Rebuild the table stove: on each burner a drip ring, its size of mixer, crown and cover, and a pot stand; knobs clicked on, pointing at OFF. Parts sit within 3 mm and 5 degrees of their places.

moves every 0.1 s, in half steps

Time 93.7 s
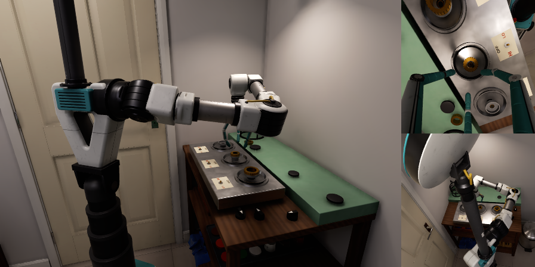C520 R545607503501600501427500569074t500456699i537522699m462522700e549553415

R554494609497476501500
R555496612500476500500
R554496609501476498500
R554496609501474498500
R554496609501474498500
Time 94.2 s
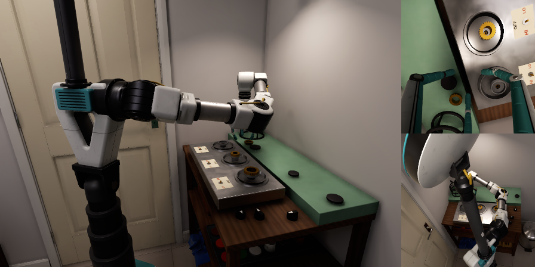C520 R557607526500600500416500555076t500456699i538522699m462522700e546556440

R555498612503474499500
R554504607503476499500
R548520595503476499500
R537538576501476496500
R525548551501480496500
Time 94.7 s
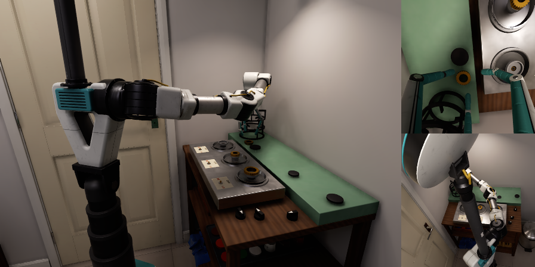C520 R567610547498600500408498539076t500456699i538522699m462522700e537551464

R514548528501484496500
R505534510
R499520502
R498508499
hold
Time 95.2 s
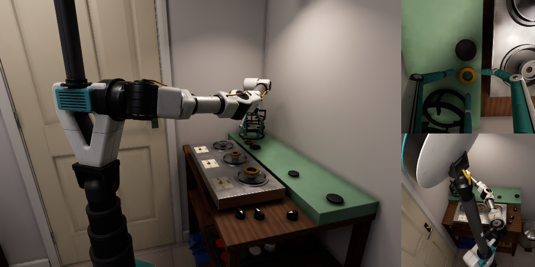C520 R569617551500600500405500532076t500456699i538522699m462522700e535552468

hold
hold
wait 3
R495496496
hold
hold
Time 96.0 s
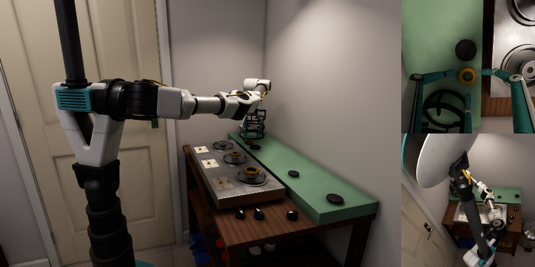C520 R570617551500600500405500533076t500456699i538522699m462522700e535553468

hold
R497516497t500503500i498499500m503499500
R498534495t500505500i496498500m504498500
R498542495t500505500i496497500m504498500
R499536497t500502500m503498500
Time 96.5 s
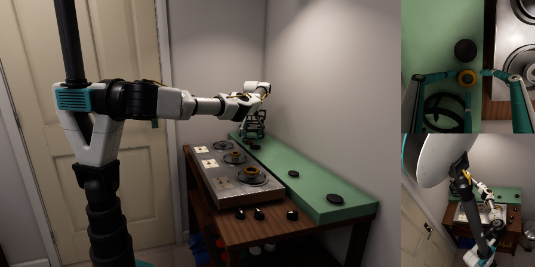C520 R570622550500600500405500533068t500460699i535520699m465520700e535555467

R496522499t500506499i492495499m509495499
Rt500502500i498499500m502499500
Rt500499500i501501500m498501500
Ri503502501
hold
